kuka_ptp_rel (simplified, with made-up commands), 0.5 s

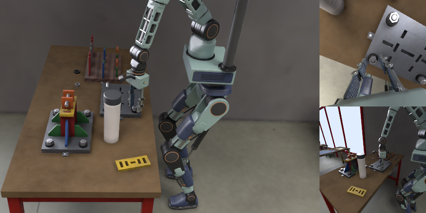R joints -32 37 1 124 -2 19 -6, 356 213 802, 0 0 -100, 65 -76 0, 44. Torso joints 363. Base. Camera 456 1716 1839, -12 -82 -56, -99 8 10

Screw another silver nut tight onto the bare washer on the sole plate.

PTP_REL {A1 10.00, A2 0.68, A3 11.36, A4 0.09, A5 -21.16, A6 1.44, A7 -38.74}
